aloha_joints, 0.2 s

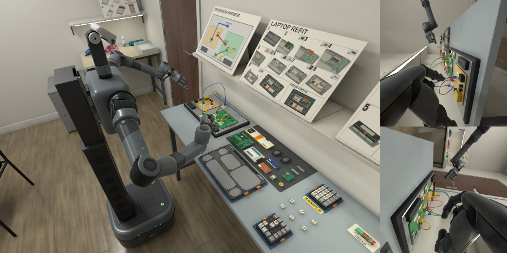R joints -14 72 -16 116 -27 21 18, 515 -231 132, 86 17 -48, -8 98 19, 11, tips 17 27 107, 26 65 109, 6 44 75, -13 40 67. L joints 41 84 -71 86 1 47 11, 605 296 117, 71 -32 -62, 25 95 -21, 71, tips 17 13 122, 29 -106 124, 6 -44 75, -13 -40 67. Torso joints 632. Base. Camera -11 -1042 877, 33 71 -62, 89 -46 -6
[0.721, 1.459, -1.246, 1.508, 0.009, 0.813, 0.200, 0.74, 0.017, 0.013, 0.122, 0.029, -0.106, 0.124, 0.006, -0.044, 0.075, -0.013, -0.040, 0.067, -0.249, 1.257, -0.275, 2.030, -0.471, 0.359, 0.320, 0.11, 0.017, 0.027, 0.107, 0.026, 0.065, 0.109, 0.006, 0.044, 0.075, -0.013, 0.040, 0.067, 0.632, 0.000, 0.000, 0.000]

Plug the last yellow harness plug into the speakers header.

done
